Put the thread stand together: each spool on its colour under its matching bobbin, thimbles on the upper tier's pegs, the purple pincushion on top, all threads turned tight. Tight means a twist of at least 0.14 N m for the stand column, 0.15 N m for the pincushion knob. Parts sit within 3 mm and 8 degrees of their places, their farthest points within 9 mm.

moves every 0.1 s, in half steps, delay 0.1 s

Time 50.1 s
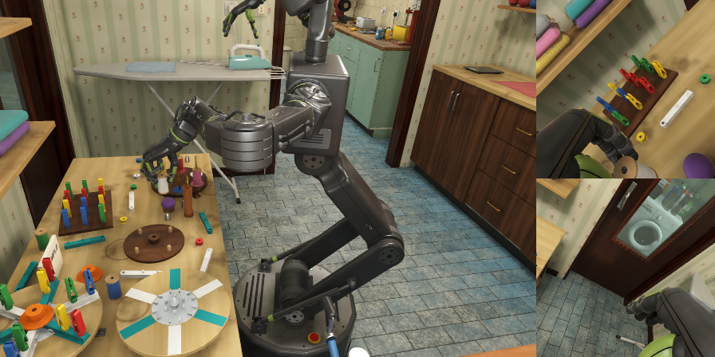C529 R476559637500600501400500508096t515488623i521606624m504606625r487607622l472604602e557555659 L432629480500600500600500500021t515472624i524436626m506437624r490457556l478459551e483569411

L502488603500506500500e412472577
L509488603500506500500t502490498
L515486603500506500500
L521488603502506501500
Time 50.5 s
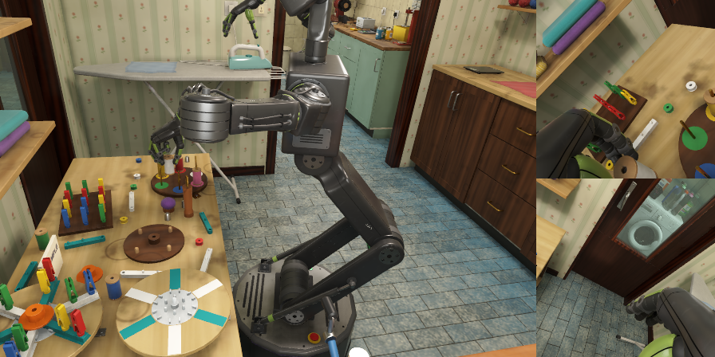C529 R476559637500600501400500508096t515488623i521606624m504606625r487607622l472604602e557555659 L433627504500600500600500495021t515472624i524435626m506437624r490457556l478459551e464564430

L526488600502506501500e444482595
L530488595500506500500t502489497i499508498m500503499e452480600
L530492585500508500500e465488589
L529498574500508500500e473496577
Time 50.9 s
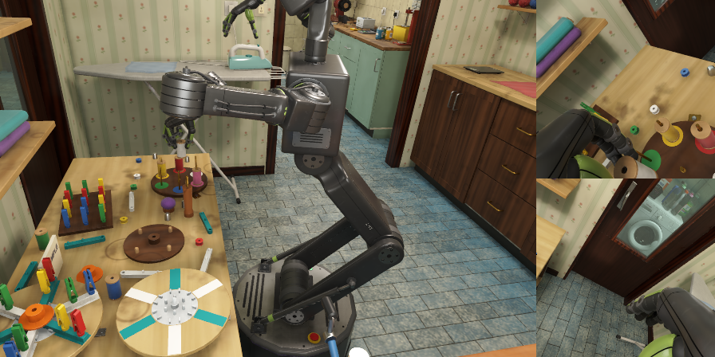C529 R476560637500600501400500508096t515488623i521606624m504606625r487607622l472604602e557555659 L438624526500600500600500491020t515471624i524435626m506437624r490457556l478459551e454561451

L524506557e479502565
L518514545
L512524527
L507528515
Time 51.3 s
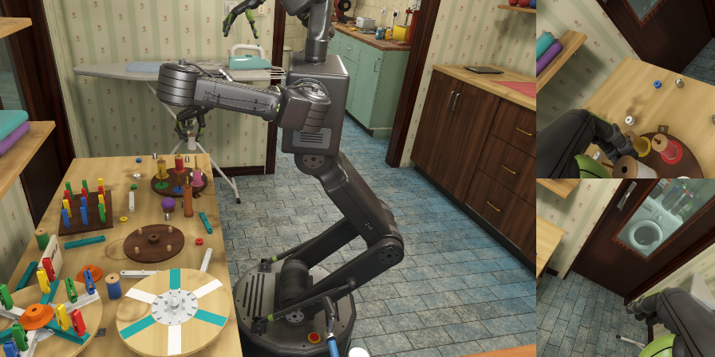C529 R476560637500600501400500508096t515488623i521606624m504606625r487607622l472604602e557554659 L443626538500600500599500488020t515471624i524435626m506437624r490457556l478459551e451562462

L504518506
hold
hold
hold
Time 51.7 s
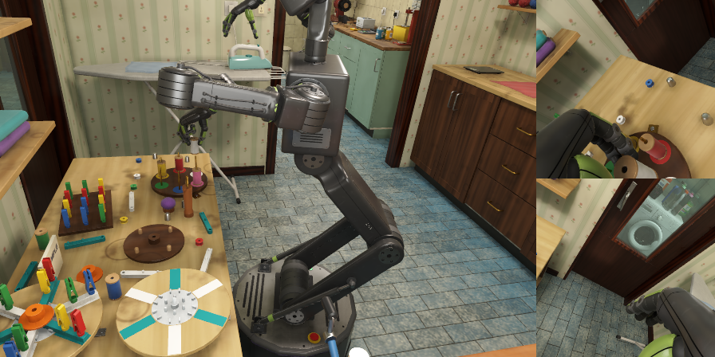C529 R476560637500600501400500508096t515488623i521606624m504606625r487607622l472604602e557554659 L444630540500600500599500488020t515471624i524435626m506437624r490457556l478459551e449564465

hold
hold
L501498496
L504498495
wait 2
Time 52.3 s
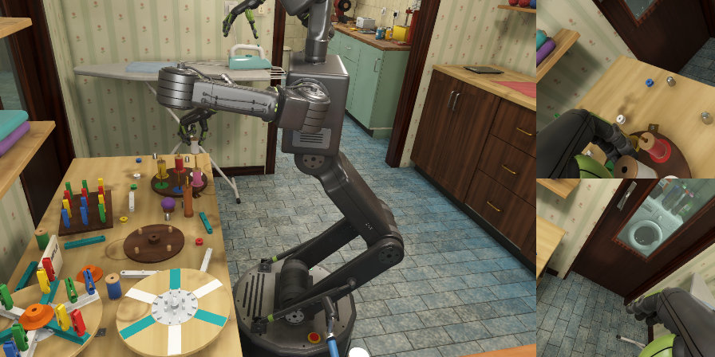C529 R476560637500600500400500508096t515488623i521606624m504606625r487607622l472604602e557554659 L444630540500600500599500488020t515471624i524435626m506437624r490457556l478459551e449564464

hold
L501506496504500501500
L504514495
L504518495
L501520496502500501500
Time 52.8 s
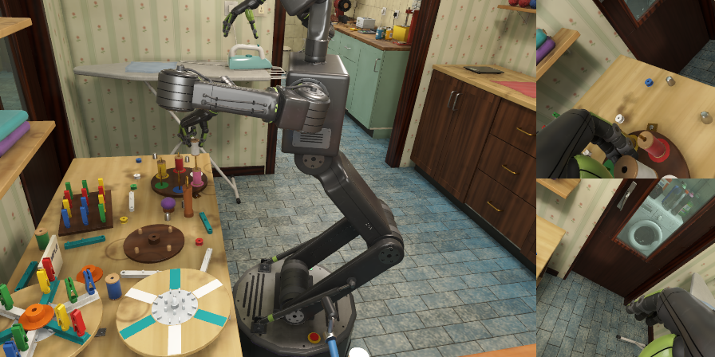C529 R476560637500600500400500508096t515488623i521606624m504606625r487607622l472604602e557554659 L444632539499600501599501488020t515471624i524435626m506437624r490457556l478459551e449567464

L501536498
L501550498e495530509
L501554498t501490497i498509497e495526509
L501552498
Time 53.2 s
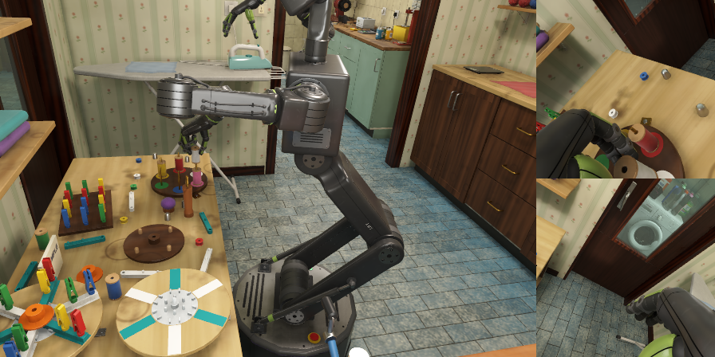C529 R476560637500600500400500508096t515488623i521606624m504606625r487607622l472604602e557554659 L444640539499600502599501488020t515471624i524435626m506437624r490457556l478459551e449571464

L503540499
L501524498t501492498i499506498m500502499
L501512498t500497500i500502500m500501500
L501504498t500501500i500499500m500499500
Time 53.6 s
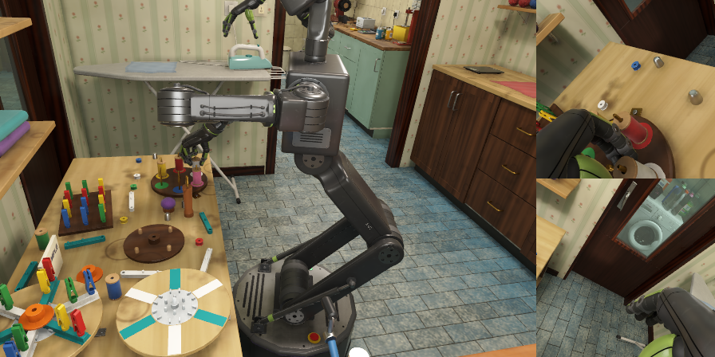C529 R476560637500600500400500508096t515488623i521606624m504606625r487607622l472604602e557554659 L444650539499600502599501488021t515472624i523436625m506437624r490457556l478459551e448577466

Lt500503500i500497500m500496500
L501498498t500505500i500495500m500494500
Lt500510500i500488500m500489501r500500503l500500503
Lt500507500i500491500r500501503l500501503
